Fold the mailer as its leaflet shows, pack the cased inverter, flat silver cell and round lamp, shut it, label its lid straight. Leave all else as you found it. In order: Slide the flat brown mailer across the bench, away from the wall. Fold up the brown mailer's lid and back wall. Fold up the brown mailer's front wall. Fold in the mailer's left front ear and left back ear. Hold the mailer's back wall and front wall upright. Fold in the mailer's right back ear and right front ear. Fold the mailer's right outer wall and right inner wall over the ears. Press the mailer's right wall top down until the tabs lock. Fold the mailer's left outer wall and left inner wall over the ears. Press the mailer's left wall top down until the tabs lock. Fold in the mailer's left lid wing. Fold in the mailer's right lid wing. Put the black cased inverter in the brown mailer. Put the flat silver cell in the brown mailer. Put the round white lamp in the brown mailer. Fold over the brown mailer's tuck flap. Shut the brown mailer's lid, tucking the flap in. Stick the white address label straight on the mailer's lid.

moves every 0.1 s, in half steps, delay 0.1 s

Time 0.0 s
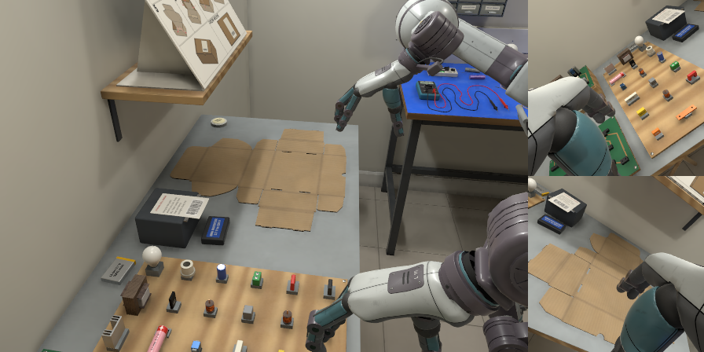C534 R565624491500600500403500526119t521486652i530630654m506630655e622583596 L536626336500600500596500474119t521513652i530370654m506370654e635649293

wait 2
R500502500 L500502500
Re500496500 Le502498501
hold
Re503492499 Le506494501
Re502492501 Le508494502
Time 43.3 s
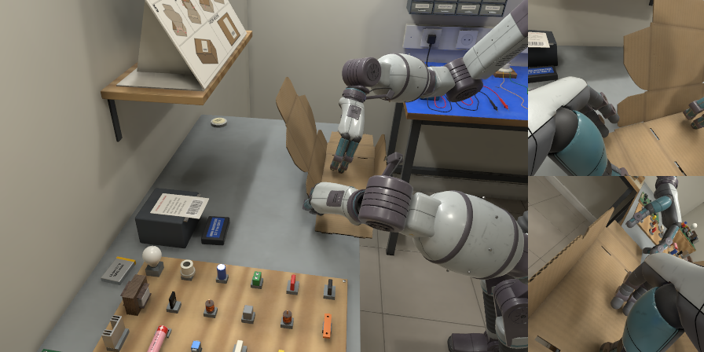C534 R553662516475597502480497402052t521522653i530594655m506594654e662635596 L543657451527574561593497463103t520501654i532372651m504383656e658653400

Lt502520486i499489491m501485489
Lm500492494
Lm500496496
Lt500502497
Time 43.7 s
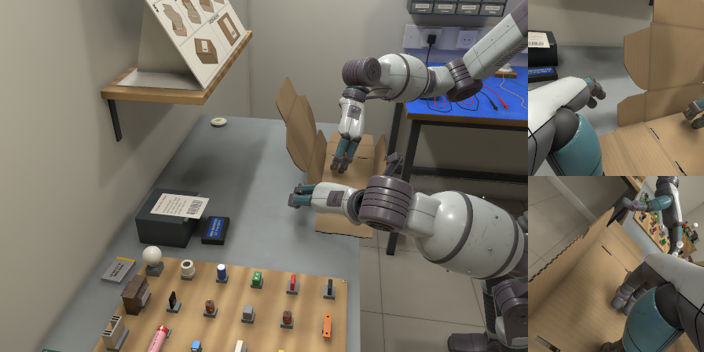C534 R553662516475597502480497402052t521522653i530594654m506594654e662635596 L543657451527574561593497463119t521542633i530341631m506343635e658653400

Rt506496501
hold
Ri501505501 L498508503
L498530515
L502552532
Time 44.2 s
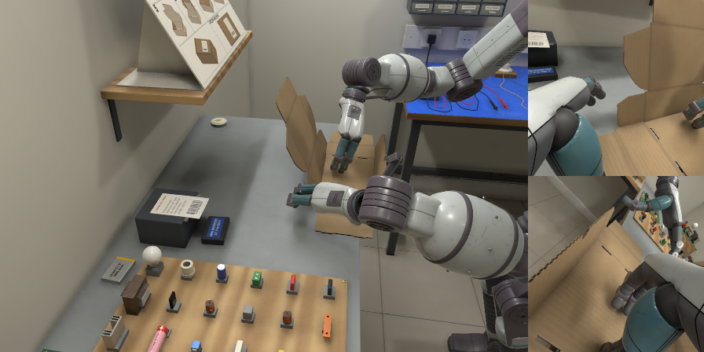C534 R553662516475597502480497402052t521522653i530594654m506594654e662635596 L543657451527574561593497463119t521544630i530341631m506340632e658653400

L508544552
L519518561501500503500e525508513
L536500541504498509500e550502483
L549496511506494513500t501498501i500502502m500502502e578504479
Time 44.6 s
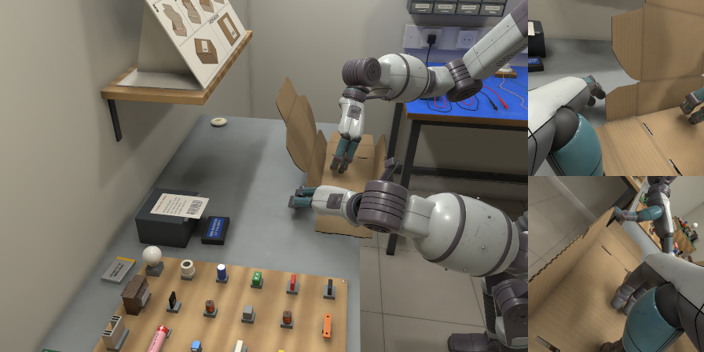C534 R553662516475597502480497402052t521522653i530594655m506594654e662635596 L545664460527574561593497462119t521544630i530340631m506340632e662655404

L540494503504486512500i500502501m500501500e578506498
L522498511503480507500t501497503i500504503m500502501e560504501
L509498520502480501500i500503502e545498492
L506500518502482501500t500497502i500503502m500502501e538500500
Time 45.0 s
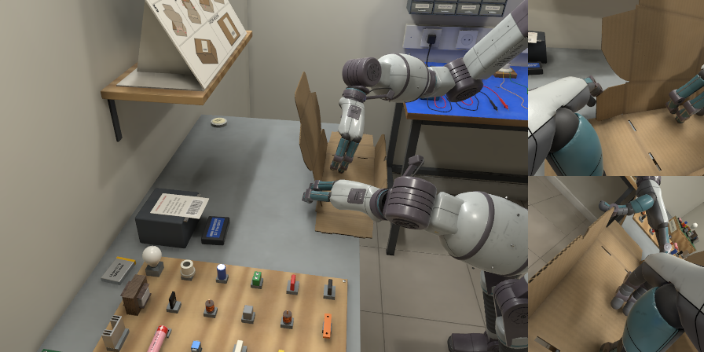C534 R553662516475597502480497402052t521522653i530594655m506594654e662635596 L553663463514575565596505472119t521541632i530342632m506341632e678656401

Rt505495501 L501498510500488500500m500501501e521502508
L495498509
L488494504499496497500t502496503i500503502m500501501
L487494502m500502501
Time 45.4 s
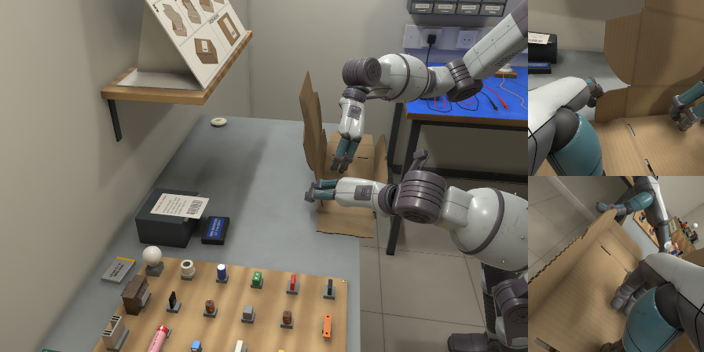C534 R554662515475597502480497402052t521521653i530593655m506594654e662635596 L553662465510574566598506479119t520540633i529344633m506343633e680656401

L489494498499500497500t500497502i501503502
L489494498t500497502i501503502m500502501
Rt506496500 L488492500497498498500t499497503i501503503m500502502
L488492500494498499500t500496503i500503503m500502502
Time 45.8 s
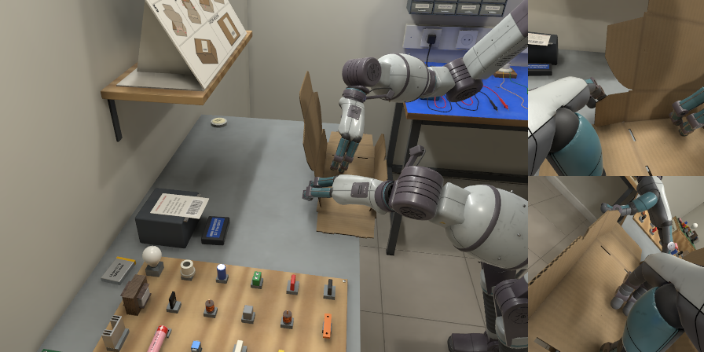C534 R554662516475597502480497402052t521522653i530594655m506594654e662635596 L552660465511574566598504479119t519537635i530347635m506344634e677656401

Ri500506500 L490492501491498499500t500496503i500504503m500503503
L490494501491498499500t503493504i499505502m500503502
Rt506497501i500507500 L490494501493498500500i500504502m500503502
L490494501493498500500t502495503
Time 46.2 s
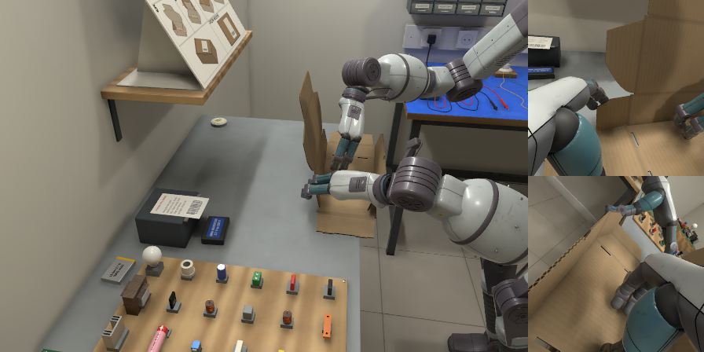C534 R554663516475597502480497402052t521521653i530594654m506594654e662635596 L550658465510577563598503481119t519533638i530351639m506348637e674656401

Rt502501501i500501501 L492496505490496501500t501500500i500499500m500500501
Rt501505500i500497500m500498500 L495496509490496501500t501504498i500497499m500498500
Rt501509499i500494500m500497499 L497496510490496501500t501504498m500499500
L495496511489496503500t501501500i500499500
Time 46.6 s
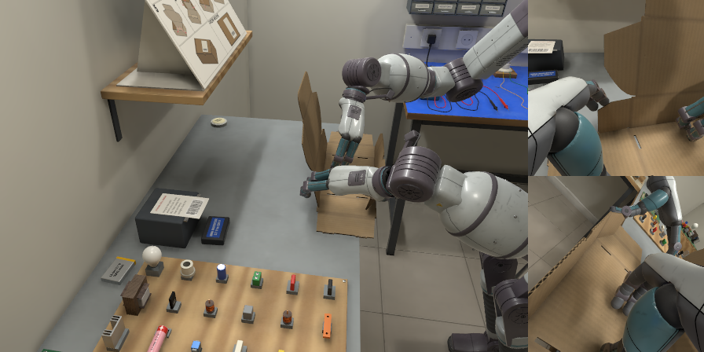C534 R554663516475597502480497402052t521522653i530594654m506594654e662635596 L549657465508581558598502483119t521531640i530352639m506348638e673656402

Rt502507500i500495500m500499500 L497498512487496502500t500501500
Rt502505500i500497500 L499498513489496503500
Rt502503500m500501501 L501498514491496504500
Rt502501500i501499500m500501500 L501498517488498504500t501500501
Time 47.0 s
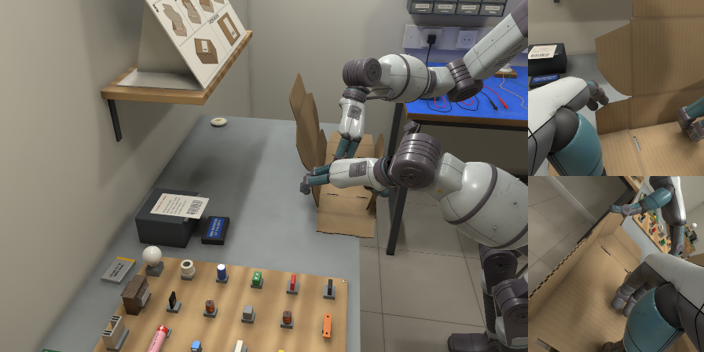C534 R554663515475597501480496402048t520524653i529593654m506592654e663635596 L549655467505585552599503485119t520533639i530350639m506348638e672656403

Rm500501500 L502498524485498505500e493498496
Rt502500500i501500500m500501500 L503498530482496506500e490498497
Rt502499501 L502500520488498504500t501499501e495500501
Rm500501500 Lm500501501e499502506
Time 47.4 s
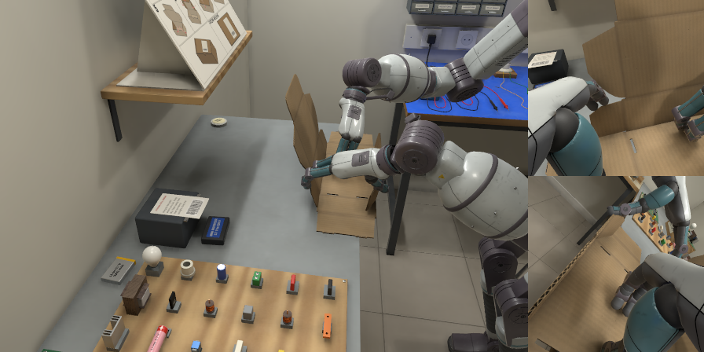C534 R554663515475597501480496402048t520524652i529593654m506593654e663635596 L550654470501590543599505487119t521534639i530351639m506348638e671656403

hold
Ri500500501 L496504502
Rt502498501
L497504505498500499500
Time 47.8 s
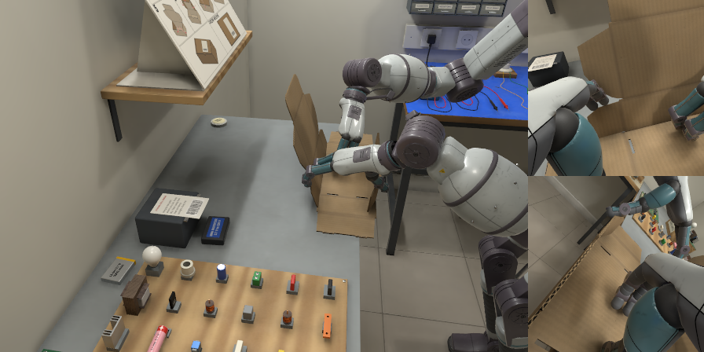C534 R554663515475597502479496402049t519524653i529593654m506594654e663636596 L550654471500591541599506487119t521533640i530351639m505348639e671656404

L501502517498498496500
L505502531500496493500e486500503
L508504540500500493500e485498502
L508506540499504495500m501503501e486500508
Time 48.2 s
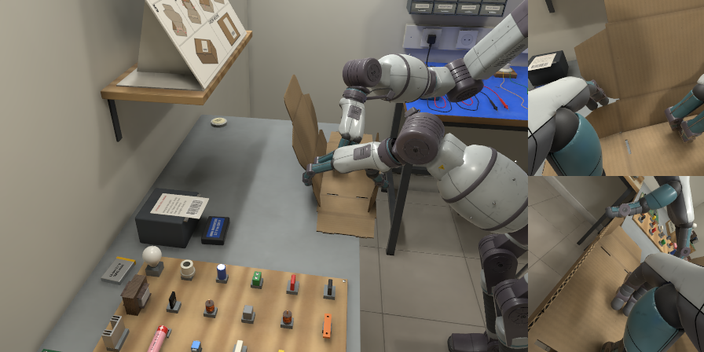C534 R554663515475597501480496402049t519524653i529592654m506594654e663636596 L551654474501591541599504489119t521533640i528351639m505347638e670656405

L506506532t500499501i505502502e491502511
L503508518i507504503e495500501
L497508498498504499500t499498501i508506505
L493508481500504500500i509507505m501504502
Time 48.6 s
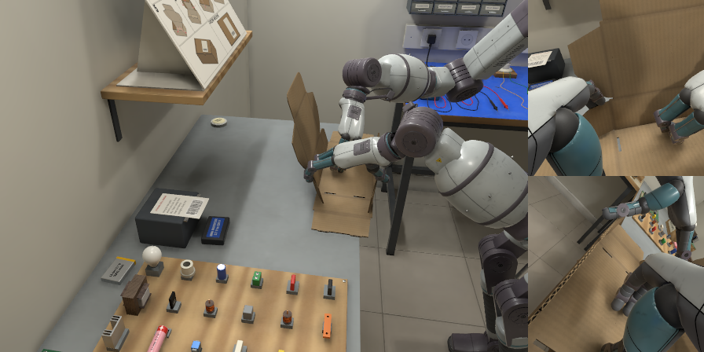C534 R553663515475597502479497402050t520522653i528591654m506594654e662635596 L552654478502591541599503490119t521533640i524348637m505347638e669656407

L488508469501506503500t498497502
L487508464500508504500t501495503i500504502
L487500457t502494503i495503501m500502501
L485492451500502500500t502495502i497503501m500502501
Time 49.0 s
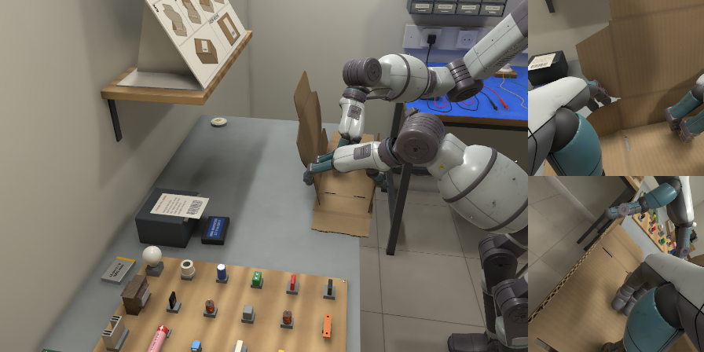C534 R554663516475597502479497402050t520523653i528592654m506594654e663635596 L551654473500591541599505488119t520530642i533353641m506350640e670655402

L485490458508502495500t501499500i499502501
L487496471514504492500t500508496i501496499m500499501
L490502482519504493500
L492506490520504491500i500496498
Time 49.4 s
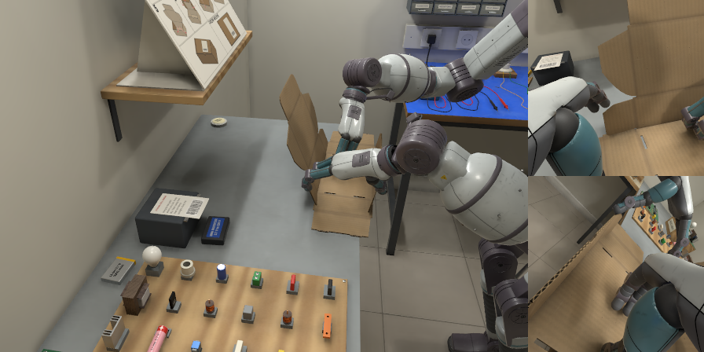C534 R554663516475597502479497402050t520522653i528592654m506594654e663635596 L549652465503589545599504486119t522528643i530354642m506351641e668654395

L493508496520504491500
L491510499522506490500
L491516504522506490500
L487518506522504490500
